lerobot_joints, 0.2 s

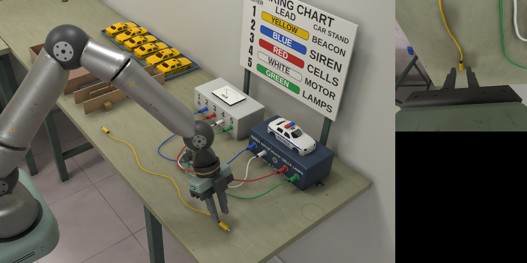R joints 8 34 -31 104 -1 33 54, 480 -348 46, 3 -37 -93, 100 9 0, 25. Torso joints 419. Camera -21 -924 919, 47 63 -62, 80 -60 0
{"j1.pos": 8.1, "j2.pos": 33.8, "j3.pos": -30.7, "j4.pos": 104.0, "j5.pos": -1.4, "j6.pos": 32.7, "j7.pos": 53.7, "grip.pos": 22, "t1.pos": 418.8}

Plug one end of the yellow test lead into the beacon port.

{"j1.pos": 9.6, "j2.pos": 36.0, "j3.pos": -29.7, "j4.pos": 104.0, "j5.pos": -0.6, "j6.pos": 29.6, "j7.pos": 52.8, "grip.pos": 22, "t1.pos": 418.8}
